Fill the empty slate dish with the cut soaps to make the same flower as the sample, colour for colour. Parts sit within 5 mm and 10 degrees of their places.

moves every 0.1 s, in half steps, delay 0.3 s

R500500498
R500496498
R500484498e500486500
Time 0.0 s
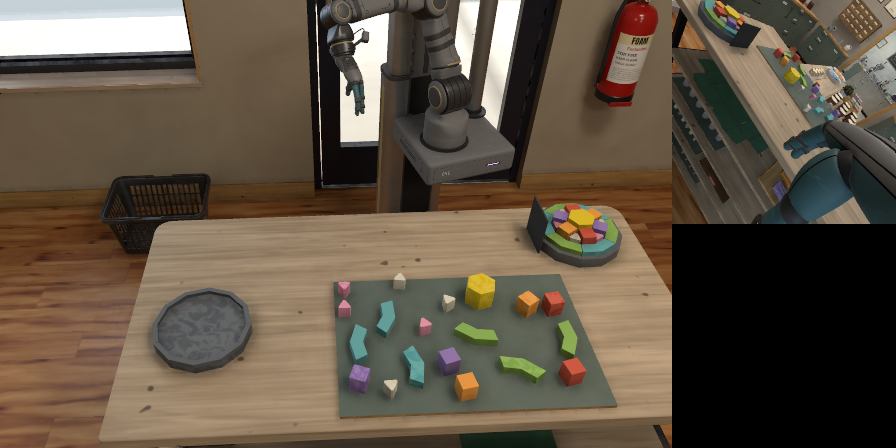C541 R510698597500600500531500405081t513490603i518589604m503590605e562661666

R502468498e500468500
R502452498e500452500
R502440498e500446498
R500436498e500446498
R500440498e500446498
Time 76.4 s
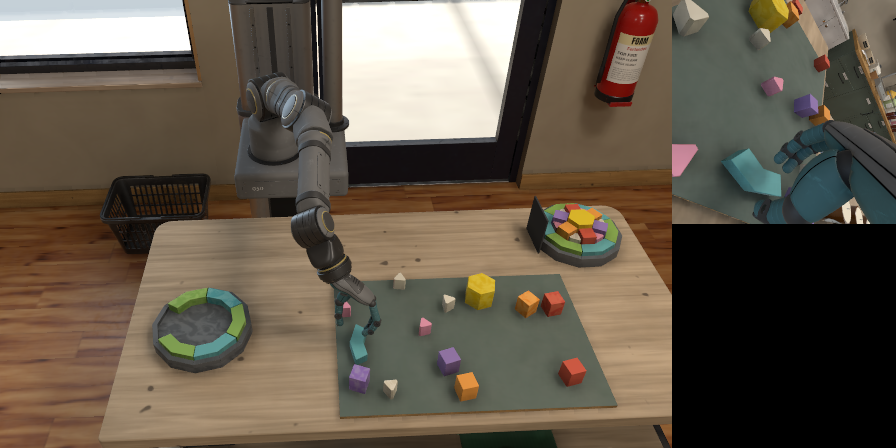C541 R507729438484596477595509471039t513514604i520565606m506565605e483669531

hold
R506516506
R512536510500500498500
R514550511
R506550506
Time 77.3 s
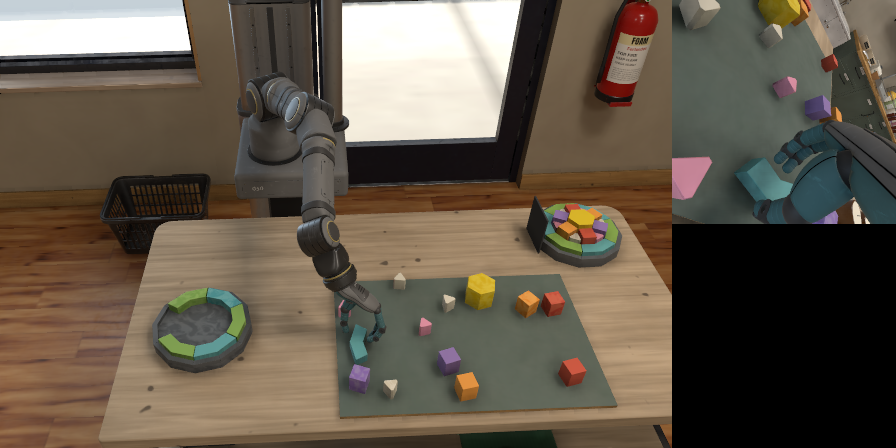C541 R510736440484596477595508471039t513514604i520565606m506565605e484670532

hold
hold
hold
R496498502
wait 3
Rt500503500i500497500m500497500
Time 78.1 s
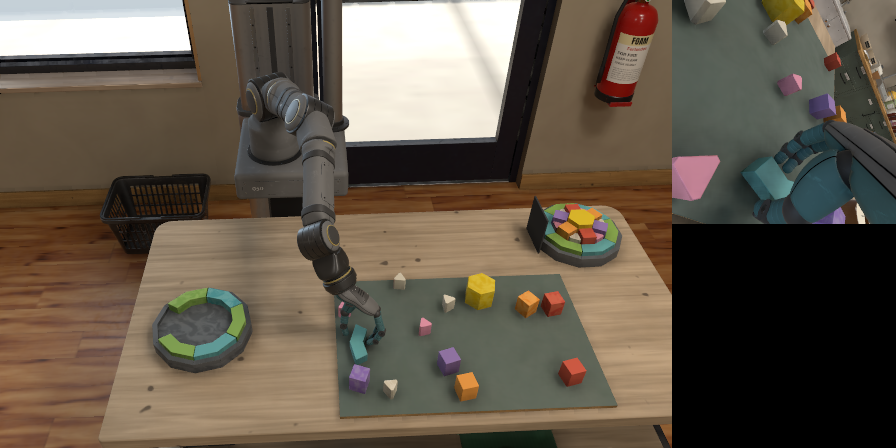C541 R510738440484596477595508470039t513514604i520565606m506565605e485671532

Rt500505500i500494500m500495500
Rt500505500
R500500500t500505500i500494500m500495500
Rt500504500i500494500m500495500
Rt500504500i500494500m500495500
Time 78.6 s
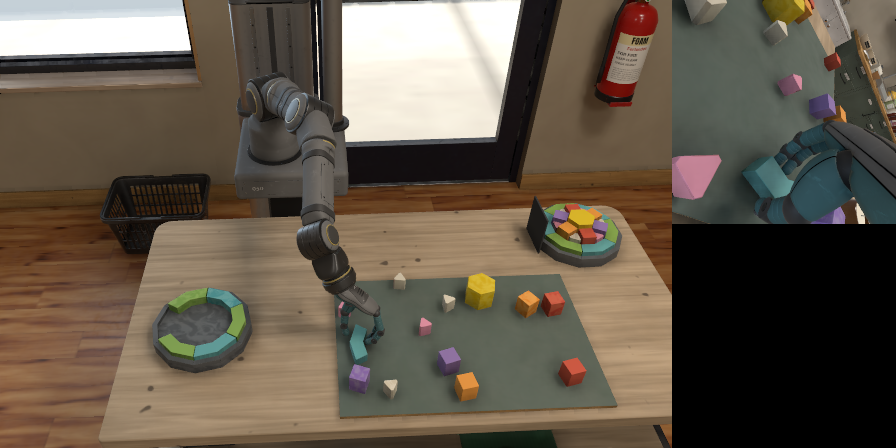C541 R510738440484596477595508471031t513518605i520561606m506561605e485671532

Rt500504500i500494500m500495500
Rt500499500i500499500m500495500
Rt500504499i500497499m500499499
Rt501509497i500496498m499498498
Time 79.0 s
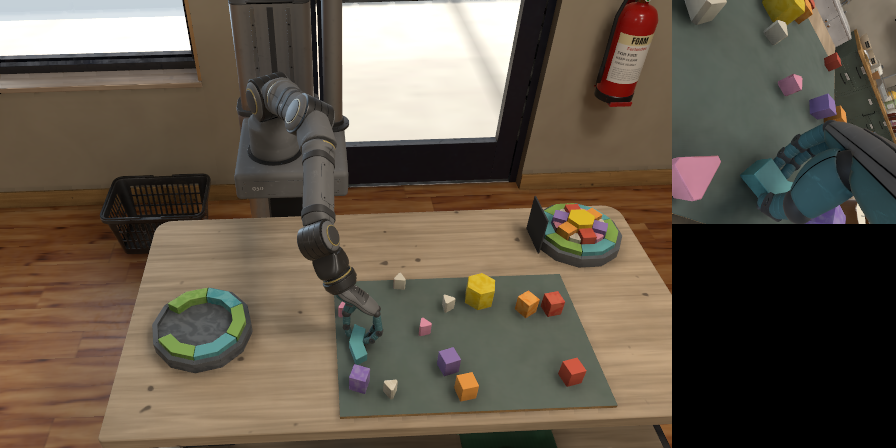C541 R510738440484596477595508471023t513520605i520556606m506557605e485671532

Rt501515496i499494498m499496498
hold
R498498500t501512497i499493498
hold
hold
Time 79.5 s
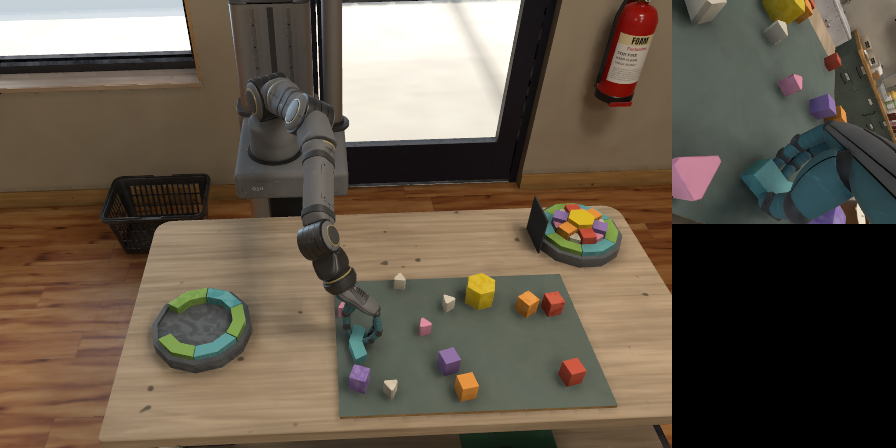C541 R510738440484596477595508471021t513522604i520555605m505556605e485671532

R496478500
R488456502
R452444506e493460514
R410448510
R363462515
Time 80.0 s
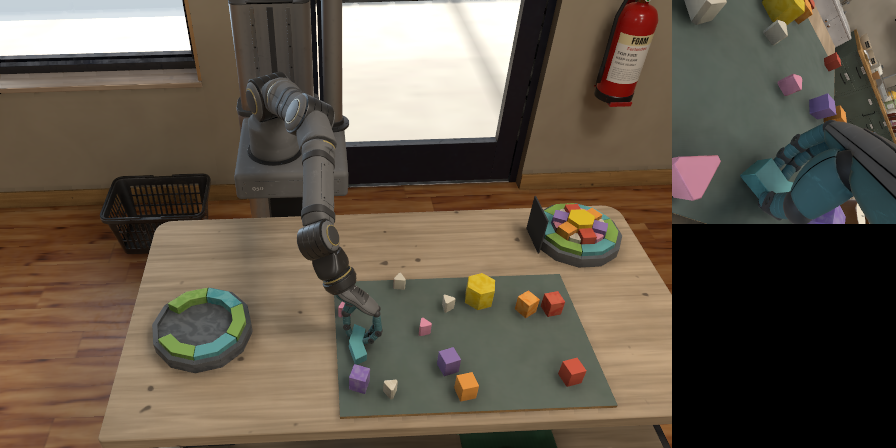C541 R510737440484596477595508471021t513522604i520555605m505556605e485671532

R337474518500500498500
R323484521
R319490523e432474493
R319494523e430488489
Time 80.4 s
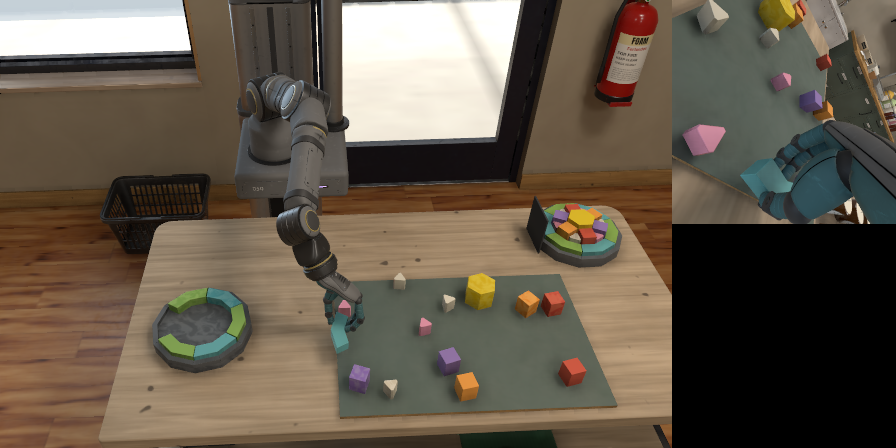C541 R498729441484596476595508471021t513522604i520555605m505556605e482663533

R319494521500498498500e425502485
R317494521e417510483
R319494521e409518482
R325496521e409528484
